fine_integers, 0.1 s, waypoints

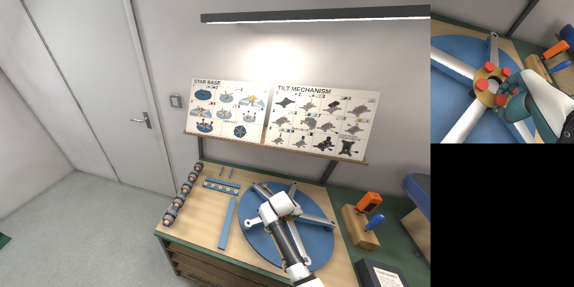R 393 -435 113, 2 1 -100, 29 -96 0, 20, tips 16 29 124, 24 64 125, 6 64 125, -10 43 56, -22 41 51. Base. Head -13 35. Camera 77 -23 817, 80 -18 -58, -22 -98 0
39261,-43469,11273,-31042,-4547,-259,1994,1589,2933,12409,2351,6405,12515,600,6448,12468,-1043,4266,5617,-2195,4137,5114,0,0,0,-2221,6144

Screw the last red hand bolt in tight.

39157,-43537,11295,-30809,5650,-39,536,1741,4092,12116,2249,5900,12362,599,5956,12277,-1072,4299,5611,-2125,4051,5178,-7,4,-4,-2221,6144
